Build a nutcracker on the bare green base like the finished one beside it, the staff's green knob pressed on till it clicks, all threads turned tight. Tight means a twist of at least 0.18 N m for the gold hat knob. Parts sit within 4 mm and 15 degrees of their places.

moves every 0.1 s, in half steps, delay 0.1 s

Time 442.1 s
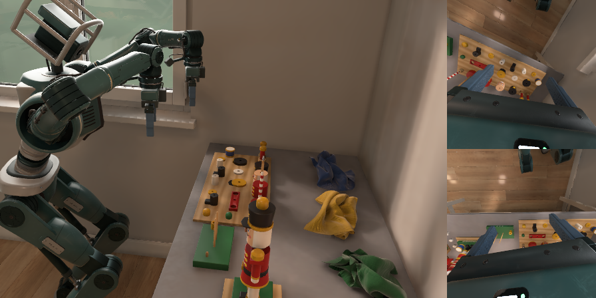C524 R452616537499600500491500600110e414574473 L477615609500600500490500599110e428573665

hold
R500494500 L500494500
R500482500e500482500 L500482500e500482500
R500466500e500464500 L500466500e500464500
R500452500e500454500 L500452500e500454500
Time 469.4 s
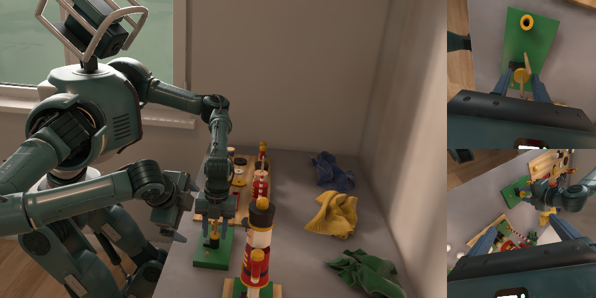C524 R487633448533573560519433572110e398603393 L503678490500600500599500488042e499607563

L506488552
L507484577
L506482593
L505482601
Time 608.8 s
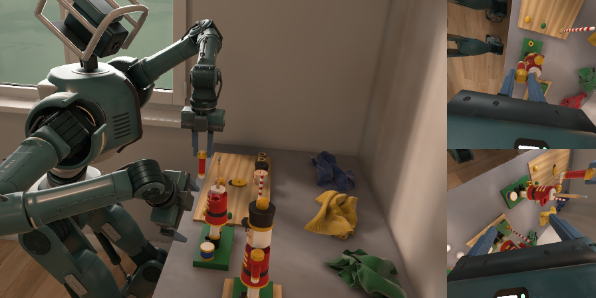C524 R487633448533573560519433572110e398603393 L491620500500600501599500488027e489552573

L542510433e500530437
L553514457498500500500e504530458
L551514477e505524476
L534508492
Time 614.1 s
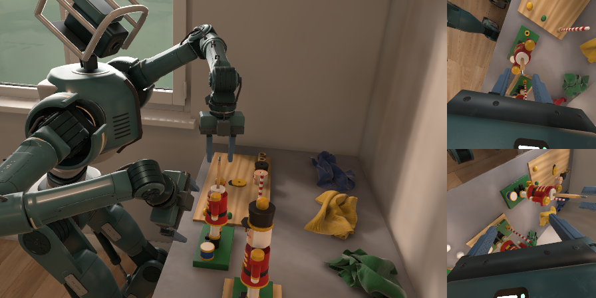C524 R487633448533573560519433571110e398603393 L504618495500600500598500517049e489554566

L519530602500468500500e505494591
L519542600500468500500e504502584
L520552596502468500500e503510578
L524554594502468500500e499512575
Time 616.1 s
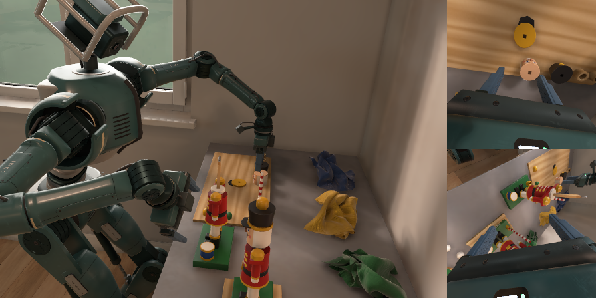C524 R487633448533573560519433572110e398603393 L543672592499600500516500599070e486588629

L511526518500490498500
hold
L500500500
hold
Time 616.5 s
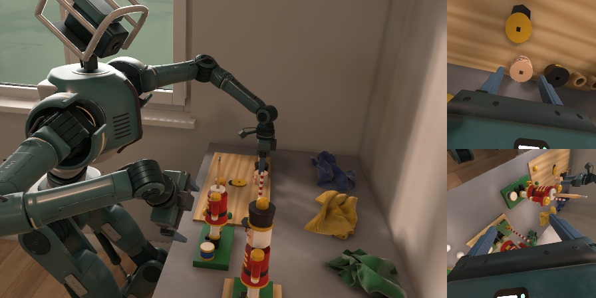C524 R487633448533573560519433572110e398603393 L544676595499600500512500599070e486589629

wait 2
L500518500
L498534500
L498540500
L500532500500500498500
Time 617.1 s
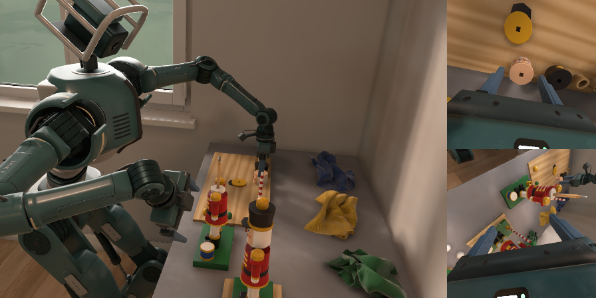C524 R487633448533573560519433572110e398603393 L544680595499600500512500599070e487592629

L500518500
L500506500
hold
L500500500500500500473
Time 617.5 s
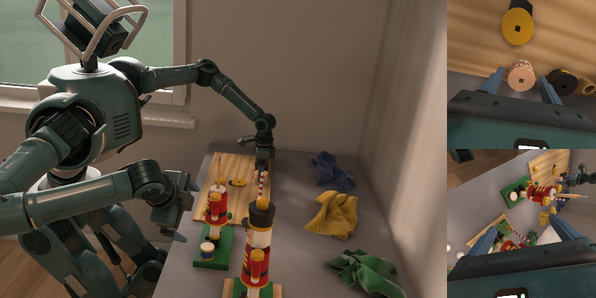C524 R487633448533573560519433572110e398603393 L544684594500600500512500599070e487593628

hold
hold
hold
hold
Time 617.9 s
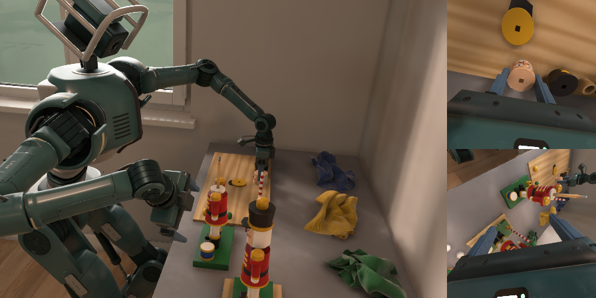C524 R487633448533573560519433572110e398603393 L544684595500600500512500599051e487593628

hold
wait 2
L498476491
L492450480e498468502
L483430460
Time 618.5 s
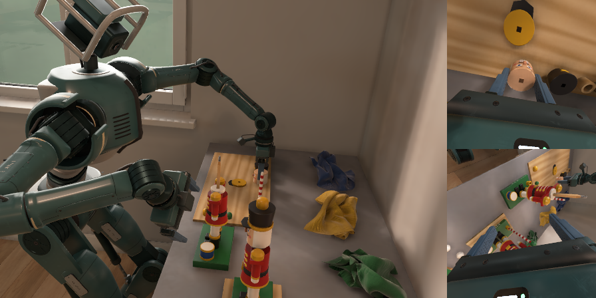C524 R487633448533573560519433572110e398603393 L544679593500600500512500599050e487590629

L475424442
L471422431
L469426429
L470428427e506460481
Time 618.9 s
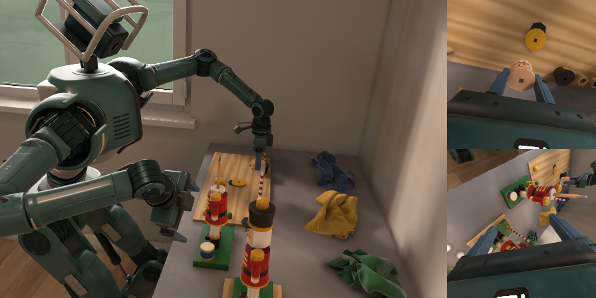C524 R487633448533573560519433572110e398603393 L539665581501600500512500599050e486584628

L470430425e509458473
L468430424e510460469
L468432424e508464469
L468432424e509464463
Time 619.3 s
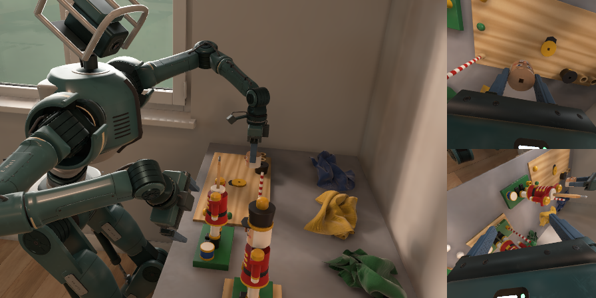C524 R487633448533573560519433572110e398603393 L532649565501600500512500599050e488575623

L468432424e508460459
L466432424
L466434422
L468436422
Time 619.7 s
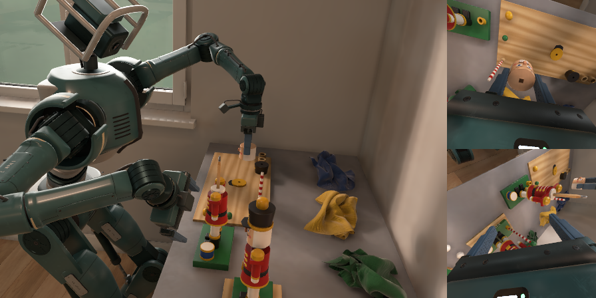C524 R487633448533573560519433572110e398603393 L524633547500600500512500599050e490565612

L468436422
L467436420e502462439
L467438420e499462435
L465440418e497466432
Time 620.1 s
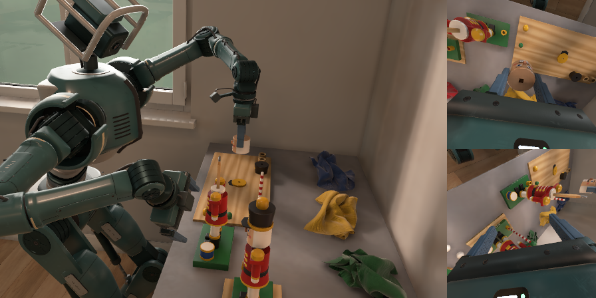C524 R487633448533573560519433572110e398603393 L519621532500600500512499599050e491560603

L465444418e495470430
L464446415e494474425
L462452413e491478423
L461464409e490482418
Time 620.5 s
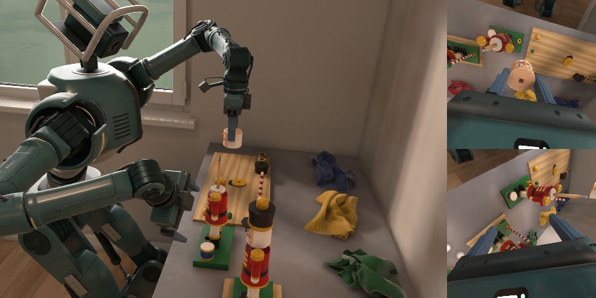C524 R487633448533573560519433572110e398603393 L511609514500600501512499599050e490553588

L462478411e488490418
L470496427e491500433
L479512449e495506452
L489512473e499504475
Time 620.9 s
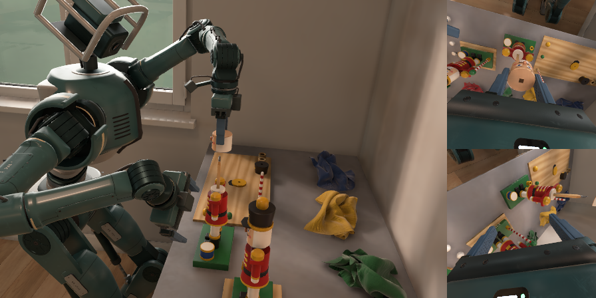C524 R487633448533573560519433572110e398603393 L504606496501600501512499599050e487551569

hold
hold
hold
hold
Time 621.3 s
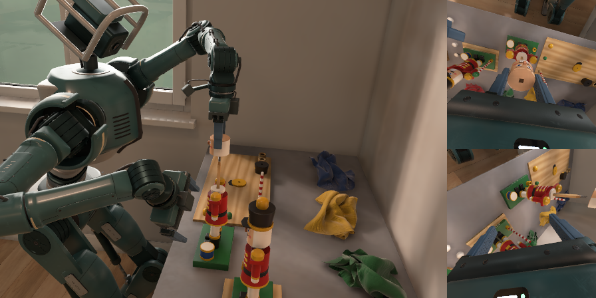C524 R487633448533573560519433572110e398603393 L503607495501600500512500599050e487551568

L502506502
L504512503500500502500
L504516503
L502518500
L500518500
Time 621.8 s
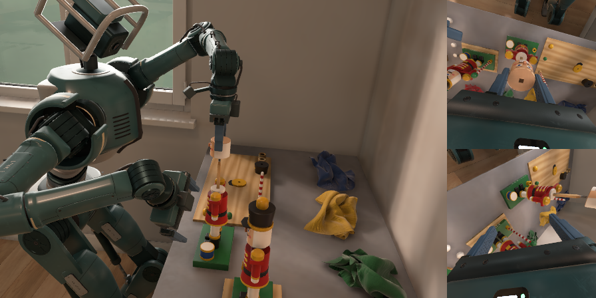C524 R487633448533573560519433572110e398603393 L504609495500600500512500599050e488553569

L500518500
L500520500
L500524500
L498538500
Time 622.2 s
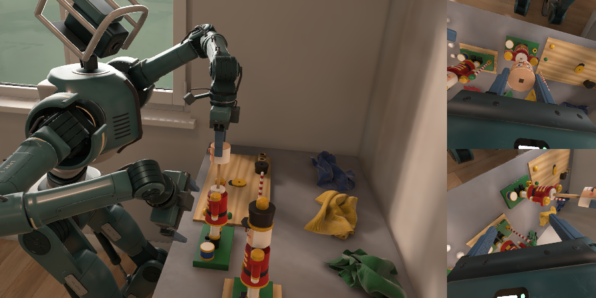C524 R487633448533573560519433572110e398603393 L504614495500600500512500599050e490555569

L500554500e509516498
L500570500e511520496
L500574500
L500562500
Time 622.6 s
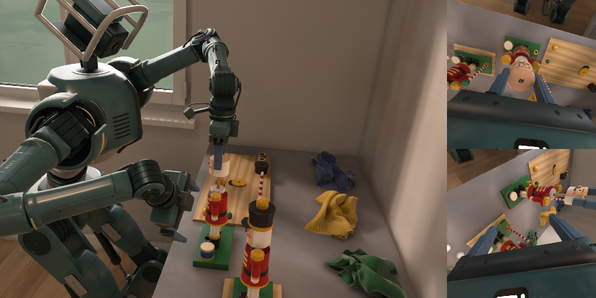C524 R487633448533573560519433572110e398603393 L503627495500600500512500599050e492559568

L500542500
L500520500
hold
hold
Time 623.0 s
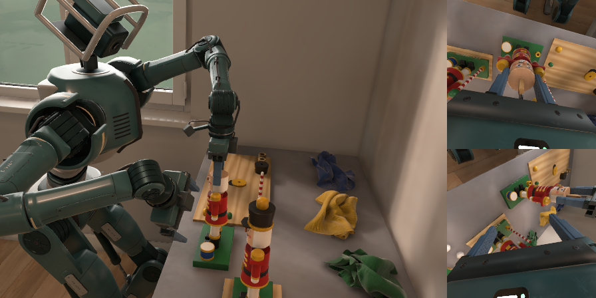C524 R487633448533573560519433572110e398603393 L503634495500600500512500599050e493562568

L500502500500500500513
hold
hold
hold
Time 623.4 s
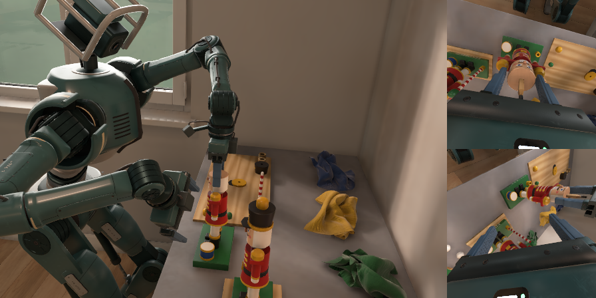C524 R487633448533573560519433572110e398603393 L503634495500600500512500599064e493562567

hold
hold
L472494507
L442488513
L425488528e487464526
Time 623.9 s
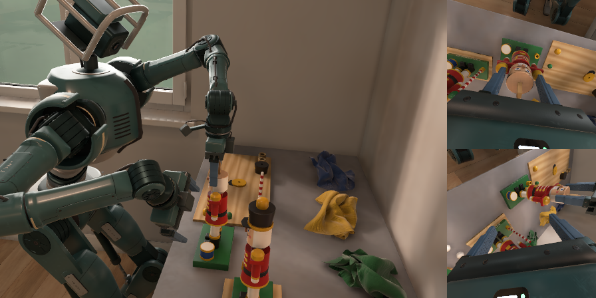C524 R487633448533573560519433572110e398603393 L498633496500600500512500599063e493560569

L424494546e486462538
L440506566
L462518580500498500510
L490530594
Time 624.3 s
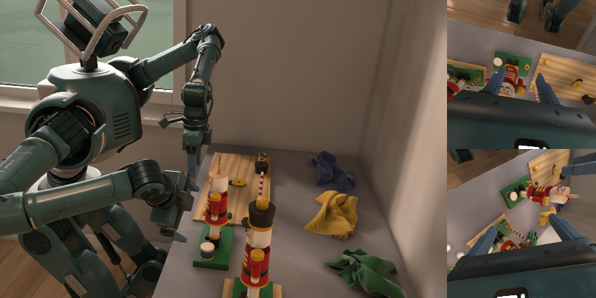C524 R487633448533573560519433571110e398603393 L486634507500600500512500599063e491555576

L509538600
L525544599e499518587
L536546595e496522585
L545546592e494528582
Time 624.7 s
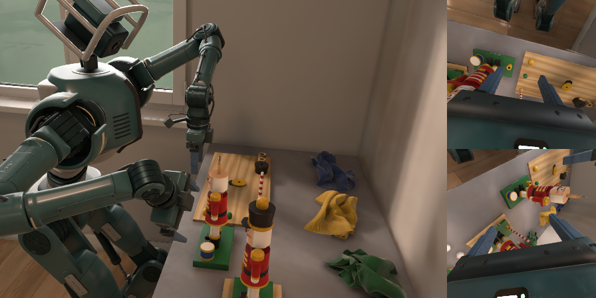C524 R487633448533573560519433571110e398603393 L488642527500600499511501599073e491557594

L548548589e492534580
L552548588e488534573
L552548586
L553548584e484548570
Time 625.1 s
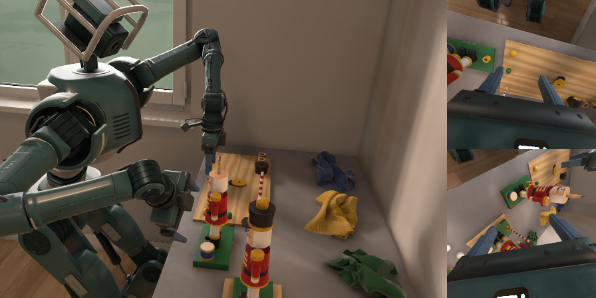C524 R487633448533573560519433571110e398603393 L500653549500600499511501599073e488565616

L554548586e482562572
L554550586e478570571
L552550586e477562557
L553552584e474554550
